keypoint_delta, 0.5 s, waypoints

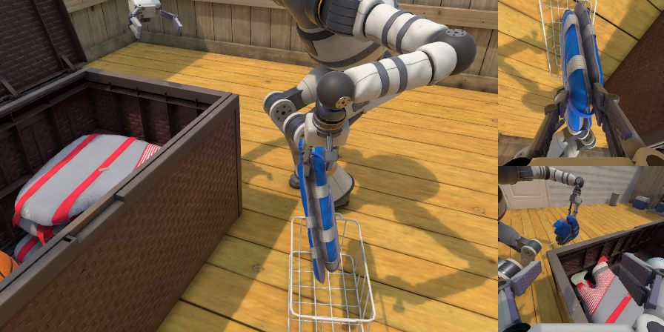R -270 357 1267, 49 43 -76, -81 -9 -58, 120. L 151 526 791, -1 93 36, -100 -1 0, 40. Camera 1010, -1 56 83, 100 1 0

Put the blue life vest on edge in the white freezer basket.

R500500500 L487601493513499503491498503
